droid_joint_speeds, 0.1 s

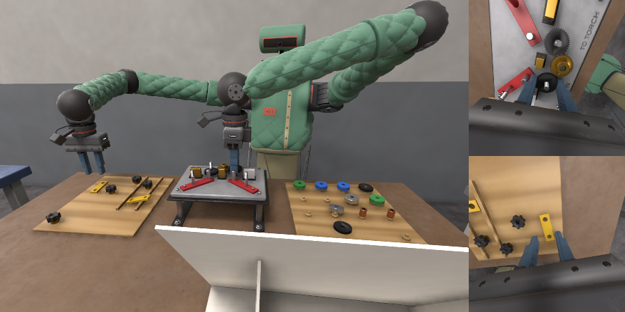R joints 116 66 -117 94 100 -86 11, 780 -545 65, 0 0 -100, 24 -97 0, 32. L joints 120 16 -115 97 -63 71 -11, 740 -92 107, 0 0 -100, -99 -15 0, 38. Torso joints 532. Camera 1300 44 376, -90 -22 -38, -23 97 -1

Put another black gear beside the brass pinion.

[0.00, 0.00, 0.00, 0.00, 0.00, 0.00, 0.00, 0.71, -0.02, 0.00, -0.01, 0.01, -0.02, -0.02, 0.01, 0.75, 0.000]
